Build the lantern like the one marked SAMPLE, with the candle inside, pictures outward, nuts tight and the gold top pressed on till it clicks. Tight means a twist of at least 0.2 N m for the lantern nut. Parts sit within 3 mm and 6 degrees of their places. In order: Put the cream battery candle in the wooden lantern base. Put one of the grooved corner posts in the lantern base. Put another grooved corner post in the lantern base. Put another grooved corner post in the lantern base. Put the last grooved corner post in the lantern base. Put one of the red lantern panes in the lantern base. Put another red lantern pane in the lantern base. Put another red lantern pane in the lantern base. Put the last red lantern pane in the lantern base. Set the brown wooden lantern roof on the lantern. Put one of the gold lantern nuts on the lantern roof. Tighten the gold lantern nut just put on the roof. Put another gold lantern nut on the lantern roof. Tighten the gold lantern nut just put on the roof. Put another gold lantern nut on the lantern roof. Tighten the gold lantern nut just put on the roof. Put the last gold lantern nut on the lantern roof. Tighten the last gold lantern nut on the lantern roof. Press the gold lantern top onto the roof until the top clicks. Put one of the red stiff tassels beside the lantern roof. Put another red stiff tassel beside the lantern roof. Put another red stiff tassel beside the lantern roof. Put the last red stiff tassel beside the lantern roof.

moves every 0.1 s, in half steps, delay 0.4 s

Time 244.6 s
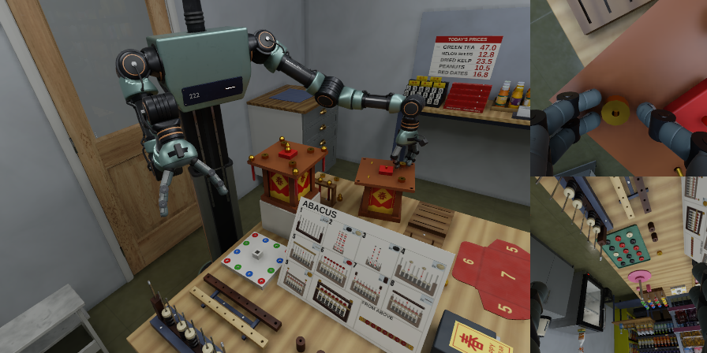C531 R449601394528583451587500550126t500425646i512574647m488574647e406613467 L626651507500600500413500451032t500525646i512477647m488476646e558586549

L500496503500386500500
L500498503500386500500t500494500i500505500m500506500
L499498501500384500500m500510500
L499496501500402500500t500494500i500505500m500504500
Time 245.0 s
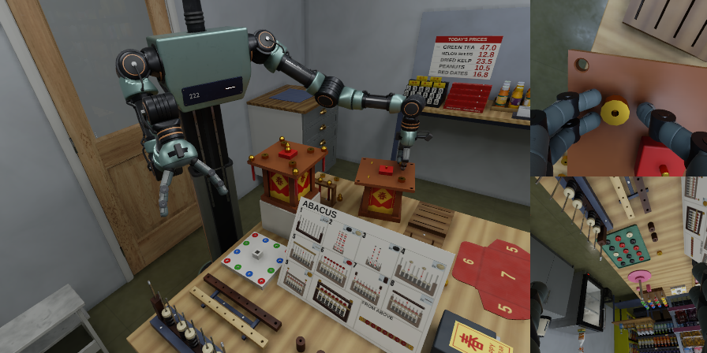C531 R449601394528583451587500550126t500425646i512574647m488574647e406613467 L626651506500600500479500402032t500525646i512477647m488476646e558586548

L497496503500446500500t500495500i500505500m500505500
L497496503500482500500t500498500i500501500m500501500
Lt500496498i500503499m500504499
Lt500491496i500506498m500508498
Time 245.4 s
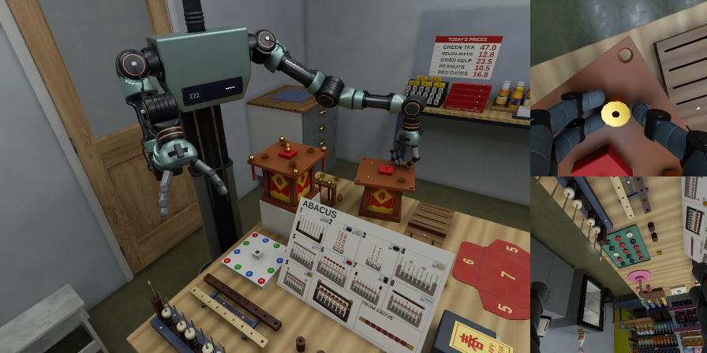C531 R449601394528583451587500550126t500425646i512574647m488574647e406613467 L627651506500600500557500418022t500520646i512480647m488482647e559585548

L497496500501518499500t500487494i500509496m500510496
L494496500501560499500t500488495i500508497
L494496500500598500500t500488495i500509497m500511496
L493496501500614500500i500508498
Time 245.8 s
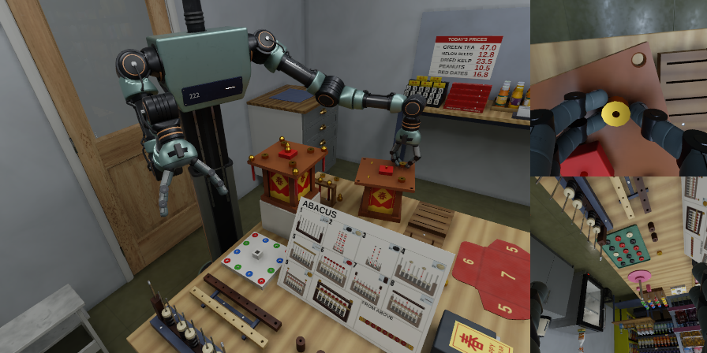C531 R449601394528583451587500550126t500425646i512574647m488574647e406613467 L627651507500600500569500428018t500518646i512482647m488483647e559585547

L493494501500618500500
L493494501500616500500
L493496501499614501500
L494496503499614501500
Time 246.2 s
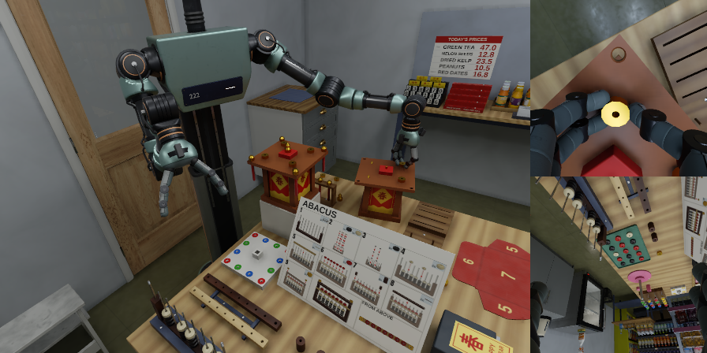C531 R449601394528583451587500550126t500425646i512574647m488574647e406613467 L627651506500600500527501404015t500516645i512484646m488484646e559586547

L493496504499614499500
L493496504499616499500
L494496506500616500500
L496496504500616500500
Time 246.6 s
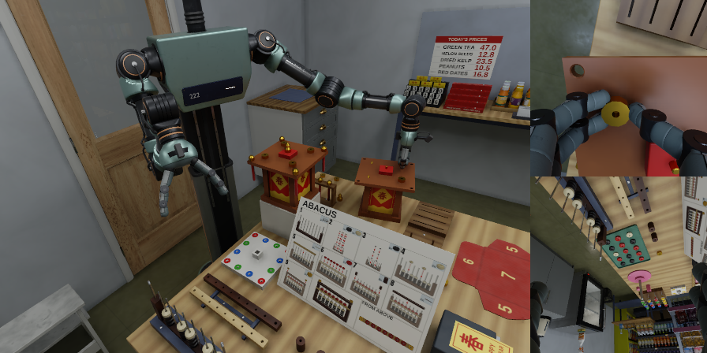C531 R449601394528583451587500550126t500425646i512574647m488574647e406613467 L626651506500600500447500415015t500516645i512484646m488484646e558586548

L496496504500614500500
L496496504500616500500
L497496506500618500500
L499496504500618500500
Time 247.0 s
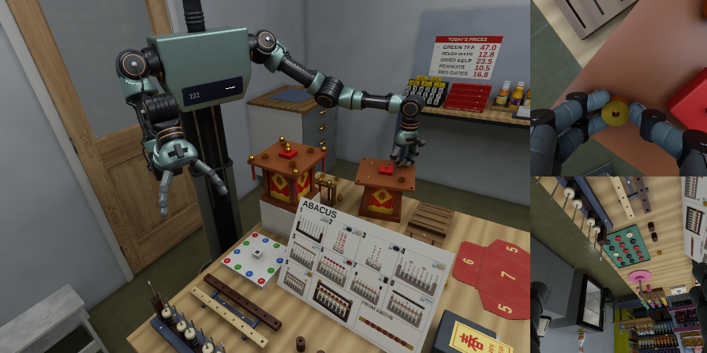C531 R449601394528583451587500550126t500425646i512574647m488574647e406613467 L626651507500600500402500482015t500516645i512484646m488484646e558586549

L499496504500614500500
L499496504501614499500
L499496504501614499500
L500496503500616500500
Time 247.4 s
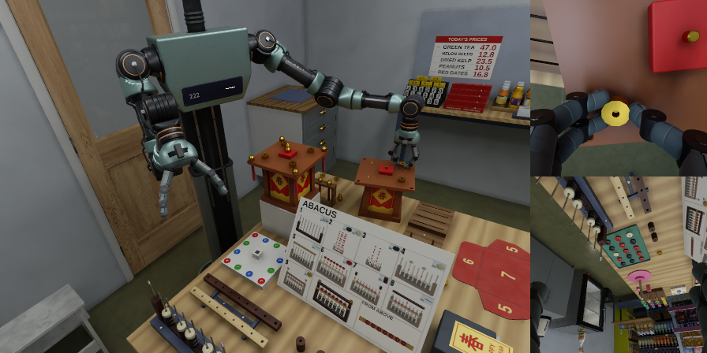C531 R449601394528583451587500550126t500425646i512574647m488574647e406613467 L626652507500600500421500561015t500516645i512484646m488484646e558586550

L500496503500618500500
L499496501500618500500
L499496501500616500500
L500496500500614500500
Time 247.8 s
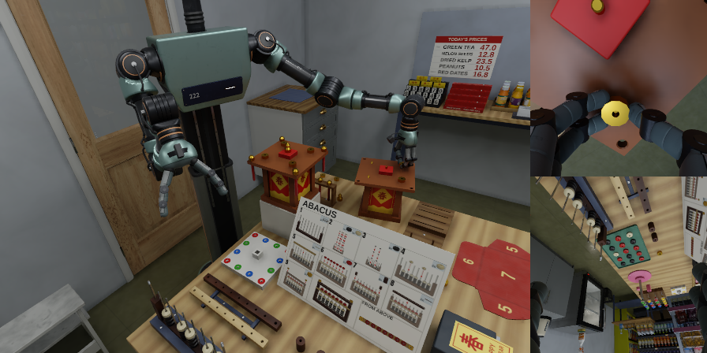C531 R449601394528583451587500550126t500425646i512574647m488574647e406613468 L626652507500600500491500600015t500516645i512484646m488484646e558586550

L500496500500616500500
L497496500501616499500
L497496500500618497500t500494498i500505498m500506498
L497496500500614500500t500499500i500501500m500501500
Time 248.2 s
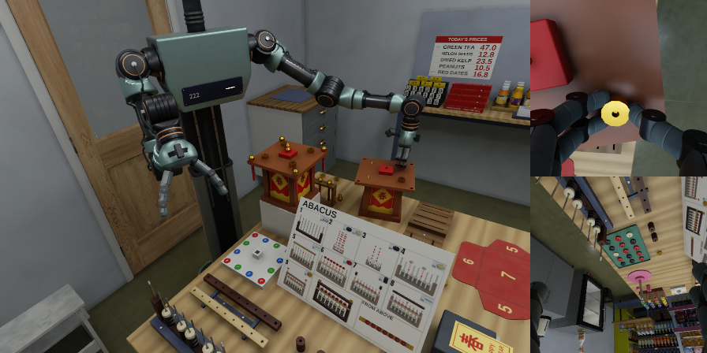C531 R449601394528583451587500550126t500425646i512574647m488574647e406613468 L627652507500600500575500566015t500516645i512484646m488484646e559585548

L497496500500600500500t500501500i500499500m500499500
L497496500500558500500t500502500i500497500m500498500
Lt500503500i500496500m500497500
Lt500506500i500495500m500494500
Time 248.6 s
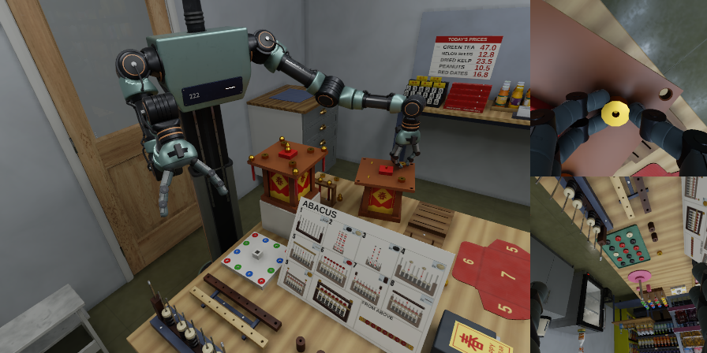C531 R449601394528583451587500550126t500425646i512574647m488574647e406613468 L627652507500600500599500490016t500516645i512483646m488484647e559585548

Li500495500m500494499
Lt500504500
L496496501500482500500t500502500m500498500
L496496501500440500500
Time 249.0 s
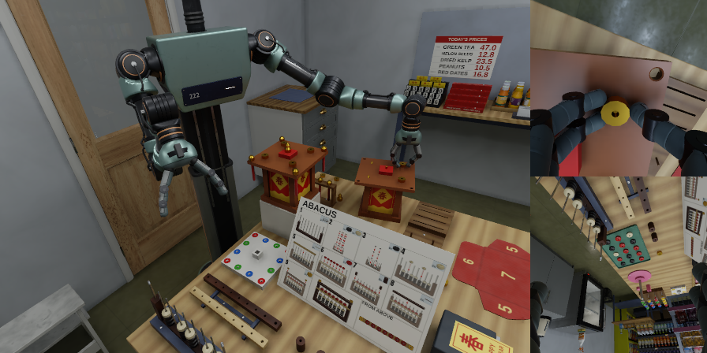C531 R449601394528583451587500550126t500425646i512574647m488574647e406613468 L627651507500600500594500465024t500520645i512479647m488480647e559585547

L497496503500402500500t500501500
L496496504499388499500
L496496504499384499500
L496498504500384500500
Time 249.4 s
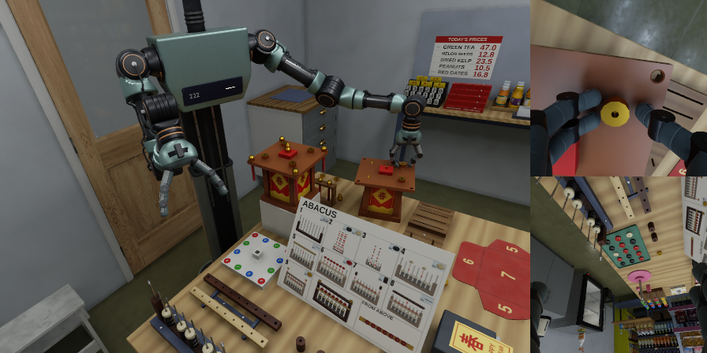C531 R449601394528583451587500550126t500425646i512574647m488574647e406613467 L627651507500600500598500482031t500524645i512476646m488476646e559585547

L494498503500386500500
L493498501500386500500
L492496503500382500500
L494496503500384500500
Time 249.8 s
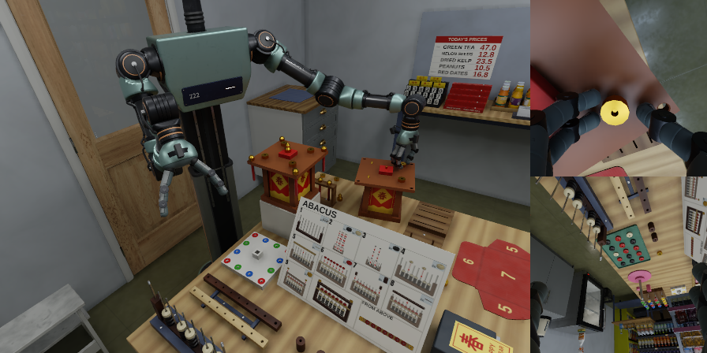C531 R449601394528583451587500550126t500425646i512574647m488574647e406613467 L627651507500600500586500552032t500525645i512476646m488476646e559586549

L494498503500386500500
L494498500500386500500
L493496499500382500500
L493496499499386499500
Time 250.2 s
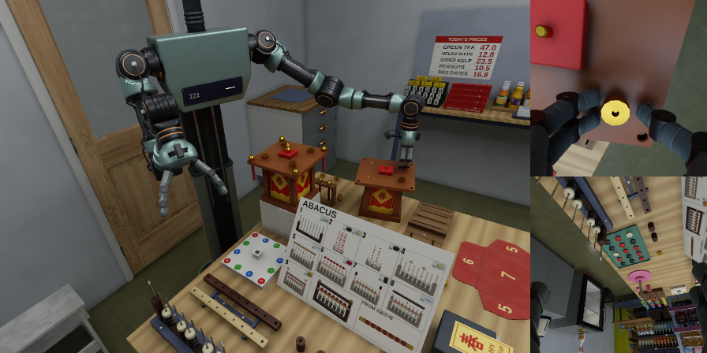C531 R449601394528583451587500550126t500425646i512574647m488574647e406613467 L627651508500600500509500600032t500525645i512476646m488476646e558586549

L494496500499384499500
L497496500500386500500
L496496499500382500500
L494498497500384500500
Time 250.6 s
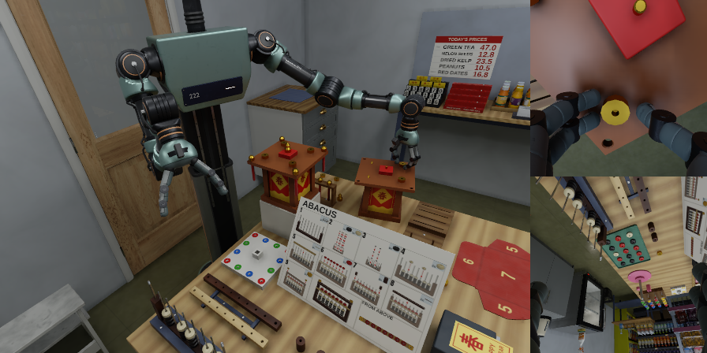C531 R449601394528583451587500550126t500425646i512574647m488574647e406613467 L626651507500600500440500580032t500525645i512476646m488476646e558586549

L496498499500386500500
L499496499499384499500
L499496499499384499500
L497496500500386500500
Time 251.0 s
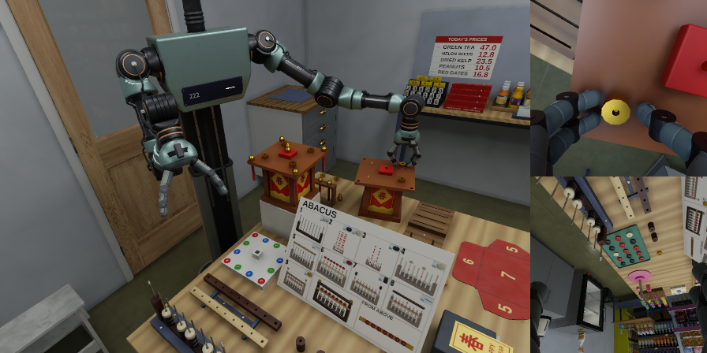C531 R449601394528583451587500550126t500425646i512574647m488574647e406613467 L626651507500600500401500510032t500525645i512476646m488476646e558586549

L497496500500386500500
L500498500500386500500
L500498500500384500500
L499496501500382500500
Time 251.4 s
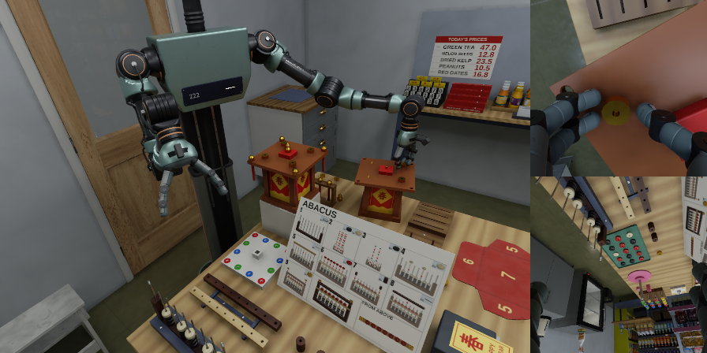C531 R449601394528583451587500550126t500425646i512574647m488574647e406613467 L626651506500600500433500426032t500525645i512476646m488476646e558586549

L499496501500386500500t500496500i500505500m500506500
L500496503500384500500m500510500
L499496501500402500500t500496500i500505500m500505500
L497496503501442499500t500496500i500505500m500505500
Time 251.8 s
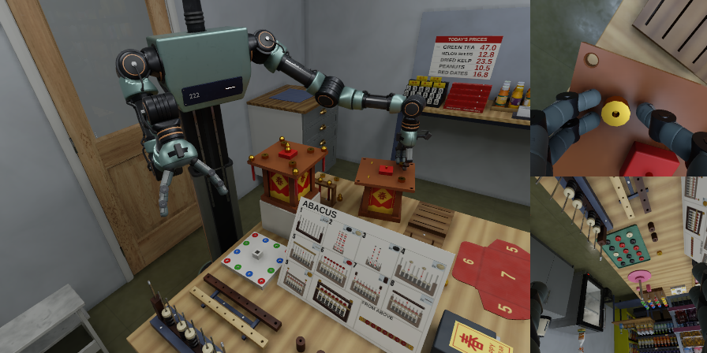C531 R449601394528583451587500550126t500425646i512574647m488574647e406613467 L627652506500600500499500400032t500525645i512476646m488476646e558586548

Lt500496500i500505500m500501500
Lt500496500
Lt500498499i500502499m500503499
Lt500493497i500505497m500507497
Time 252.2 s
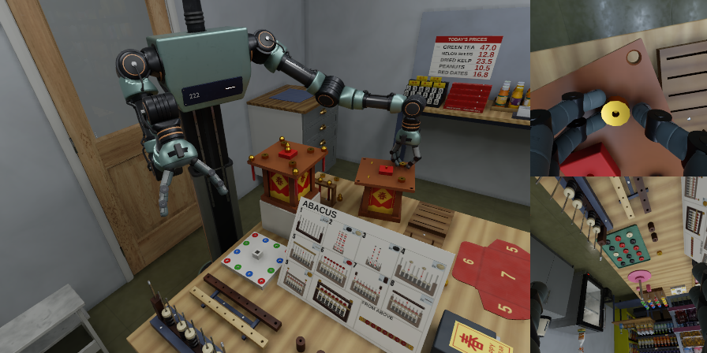C531 R449601394528582451587500550126t500425646i512574647m488574647e406613467 L627651506500600500566500425022t500521645i512481647m488482647e559585547

L497498500500504500500t500492497i500506497m500508497
L496496499500538500500i500506498
L494496500500582500500m500508498
L494496500500608500500i500507498
L494496500500614500500t500493497
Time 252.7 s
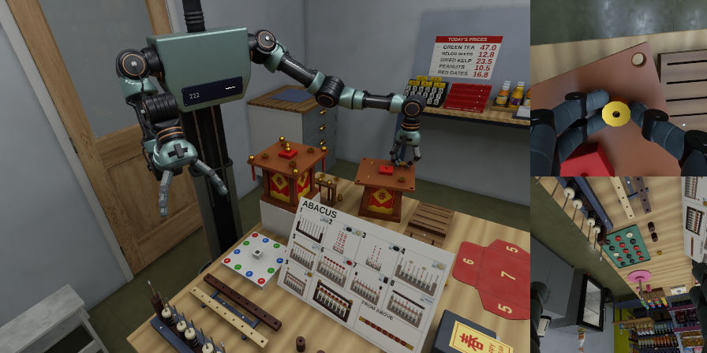C531 R449601394528583451587500550126t500425646i512574647m488574647e406613467 L627652507500600500569500427018t500518645i512483646m488483646e559585547

L494496500500616500500
L493496501499616501500
L494496503499616501500i500507498
L494496503500614500500
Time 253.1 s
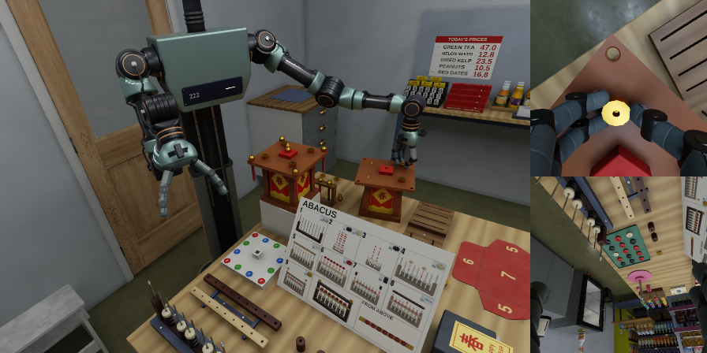C531 R449601394528583451587500550126t500425646i512574647m488574647e406613467 L627651506500600501507501400016t500517645i512484646m488485646e558586547

L494496503499616499500
L494496503499614499500t500492497i500508497m500507497
L496496504500614500500
L496496504500616500500t500491497
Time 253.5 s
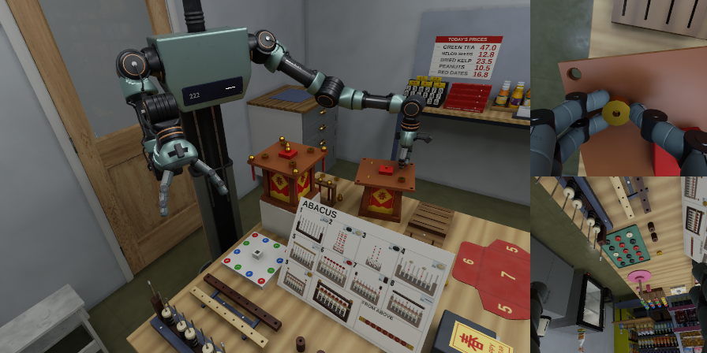C531 R449601394528583451587500550126t500425646i512574647m488574647e406613467 L626652506500600500438500421016t500517644i512484646m488485646e558586548

L496496504500616500500
L496496504500616500500m500508497
L496496504500616500500t500490496i500509497
L497496503500616500500
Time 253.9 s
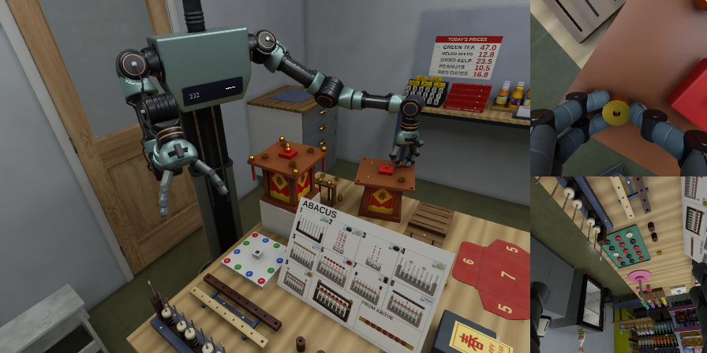C531 R449601394528583451587500550126t500425646i512574647m488574647e406613467 L626652507500600500400500492015t500517644i512484646m488485646e558586549

L499496504500616500500
L499496504500614500500
L499496504501616499500
L500496503501614499500
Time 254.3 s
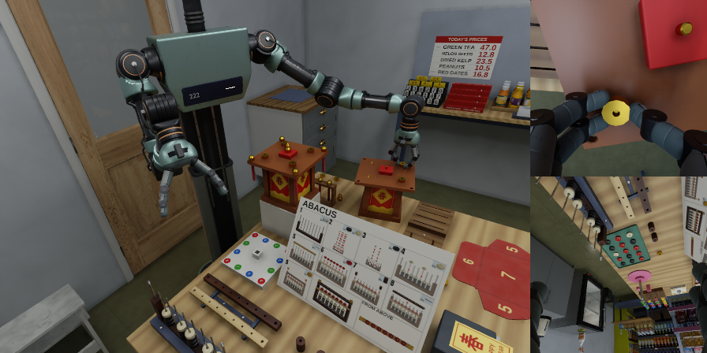C531 R449601394528583451587500550126t500425646i512574647m488574647e406613467 L626652507500600500428500569015t500516644i512484646m488485646e558586550

L499496501500616500500
L499496501500616500500
L499496501500618500500
L499496501500616500500
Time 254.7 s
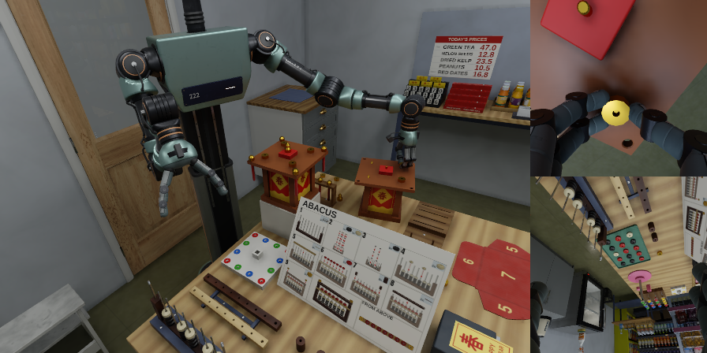C531 R449601394528583451587500550126t500425646i512574647m488574647e406613468 L627652507500600500512500599015t500516644i512484646m488485646e558586549

L499496501500614500500
L497496500499616499500t500492497i500508498m500507498
L497496500499616499500t500497499i500503499m500503499
L497496500500614500500t500501500i500499500m500499500
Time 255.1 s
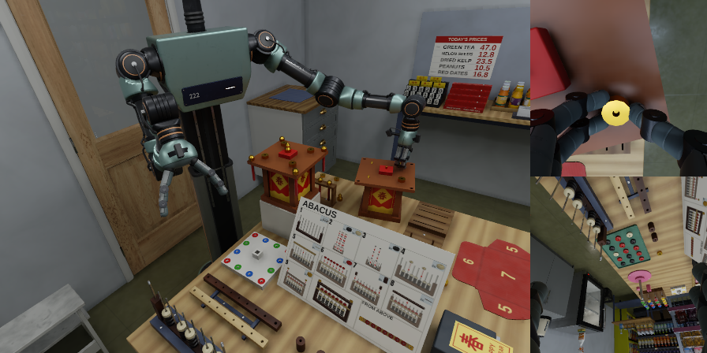C531 R449601394528583451587500550126t500425646i512574647m488574647e406613468 L627652507500600500575500566015t500516644i512484646m488485646e559586548

L497496500501578499500t500502500i500498500m500498500
L497496500501534499500t500503500i500497500m500497500
Lt500504500i500496500m500497500
Lt500505500i500495500m500494500
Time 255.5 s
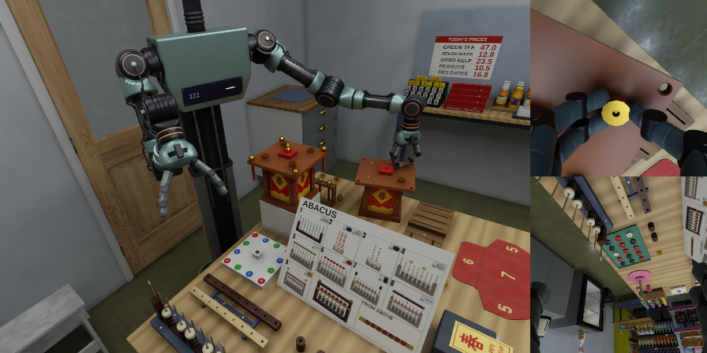C531 R449601394528583451587500550126t500425646i512574647m488574647e406613468 L627652507500600500599500489016t500517645i512483646m488484646e559585548

Lm500494500
L496496501499490499500t500503501m500496500
L497496503499450499500
L497496503500408500500i500499500
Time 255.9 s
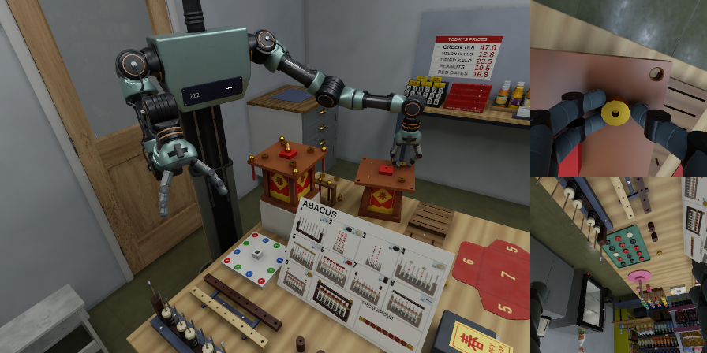C531 R449601394528583451587500550126t500425646i512574647m488574647e406613468 L627652507500600501594500465024t500521645i512480646m488480647e559585547

L496498504499388501500t500501500
L494498503499386501500
L496496504500386500500
L496496504500386500500
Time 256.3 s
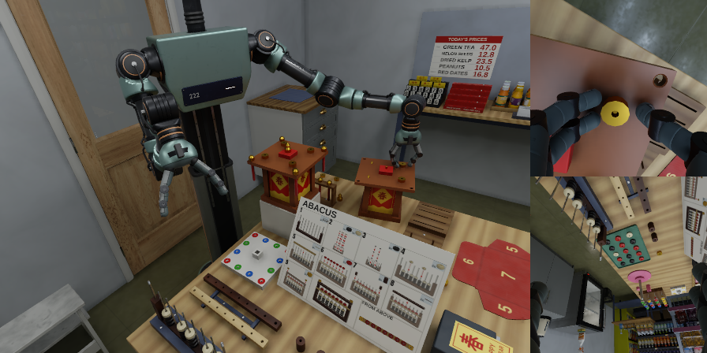C531 R449601394528583451587500550126t500425646i512574647m488574647e406613467 L627652507501600500599499488031t500524645i512477646m488476647e559586548

L494498503500384500500
L494498503500384500500
L493496501500384500500
L493496501500382500500
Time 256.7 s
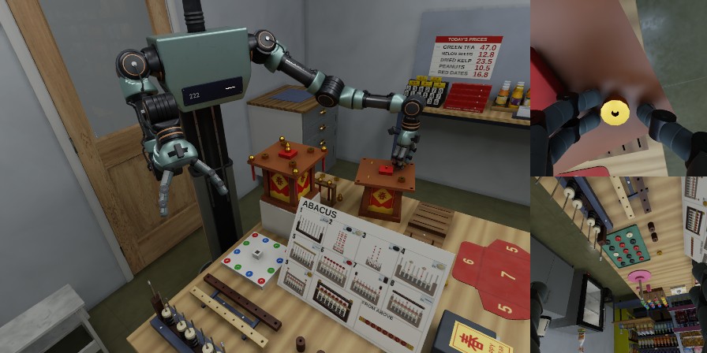C531 R449601394528583451587500550126t500425646i512574647m488574647e406613467 L627651507500600500576500565032t500525645i512476646m488476647e559585548

L493496501500386500500
L494498500500384500500
L494498500500386500500
L494496497500384500500
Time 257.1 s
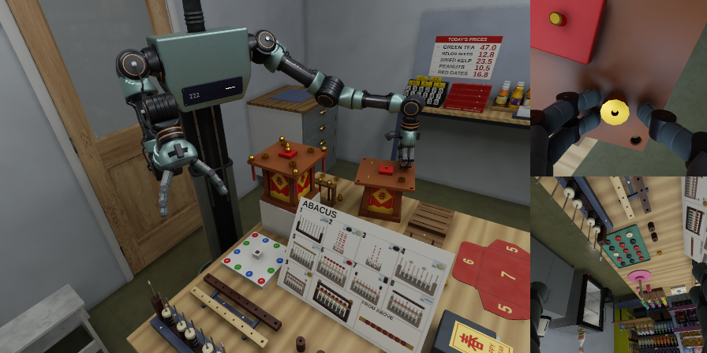C531 R449601394528583451587500550126t500425646i512574647m488574647e406613467 L627652508500600500493500600032t500525645i512476646m488476647e558586549

L496496499500384500500
L496496499500384500500
L496498499500386500500
L496496499500384500500
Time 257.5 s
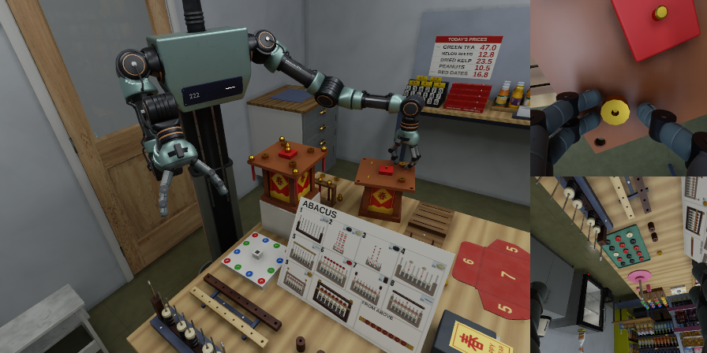C531 R449601394528583451587500550126t500425646i512574647m488574647e406613467 L626652508500600500428500570032t500525645i512476646m488476647e558586549

L496496499501386499500
L497496500501384499500
L499498499499386499500
L500496500499384499500
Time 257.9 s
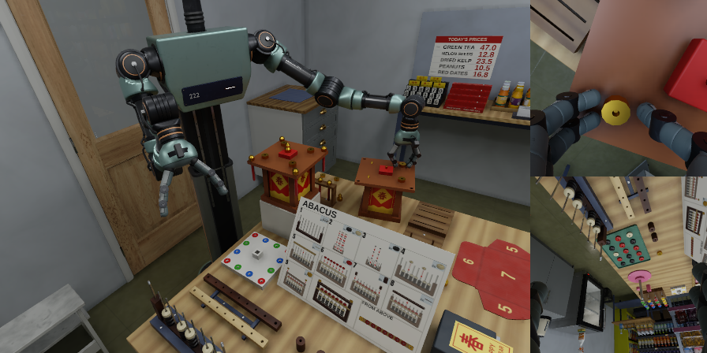C531 R449601394528583451587500550126t500425646i512574647m488574647e406613467 L626652507499600500400499494032t500525645i512476646m488476647e558586549

L499496501500384500500
L499496501500384500500
L499498501500384500500
L500498500500384500500t500495500i500504500m500505500
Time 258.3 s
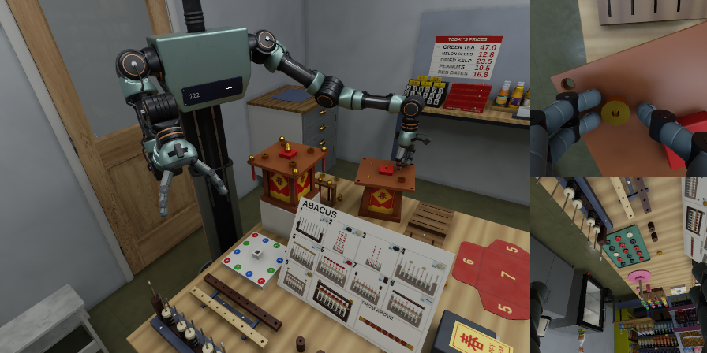C531 R449601394528583451587500550126t500425646i512574647m488574647e406613467 L626652506500600500446500416032t500525645i512476646m488476647e558586548

L499496501500384500500t500491500i500508500m500509500
L499496501500394500500t500489497i500508498m500509498
L497496503500436500500t500497500i500502500m500503500
Lt500498500i500501500m500502500
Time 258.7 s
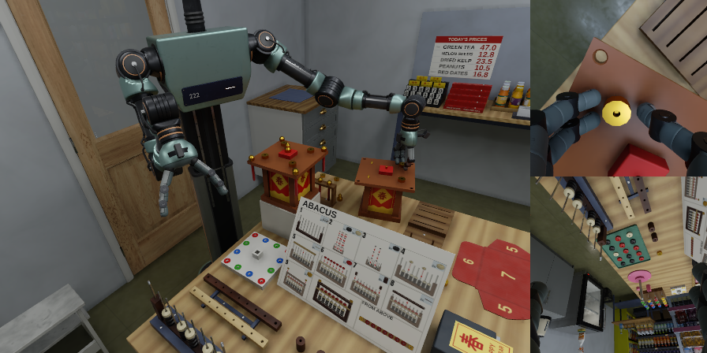C531 R449601394528583451587500550126t500425646i512574647m488574647e406613467 L627652506500600500515500401032t500525645i512476646m488476647e558586548

Lt500483493i500513496m500514495
Lt500468482i500525489m500526488
L496496501500510500500t500463475i500530484m500531483
L496496501501550499500i500528485m500530484
